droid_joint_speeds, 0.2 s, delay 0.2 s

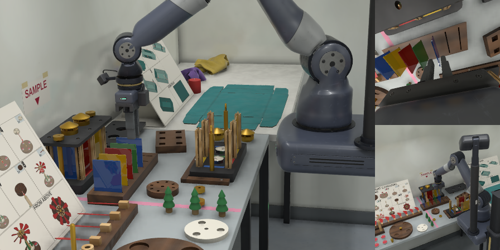R joints -17 47 78 0 55 17, 541 148 120, -1 0 -100, 0 -100 0, 20. Torso joints 536. Base. Camera 36 1616 620, 23 -93 -30, -97 -23 -3

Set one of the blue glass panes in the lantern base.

[0.00, 0.06, 0.01, 0.00, -0.07, 0.00, 0.82, 0.000, 0.000, 0.000, 0.00]
